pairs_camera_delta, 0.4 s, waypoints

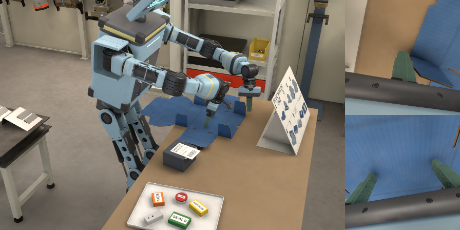R 196 23 2158, -21 80 57, -36 48 -80, 110. L 415 -32 2198, 4 97 24, -94 -5 34, 0. Base. Camera 1148, 0 -86 -51

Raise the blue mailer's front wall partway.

R: position x=+0 y=+11 z=+8 rotation rx=-0.1 ry=-0.1 rz=+0.0 | L: position x=-21 y=-28 z=-2 rotation rx=+0.5 ry=+3.5 rz=+3.5 | base forward=+0 left=+0 turn_left=+0.0
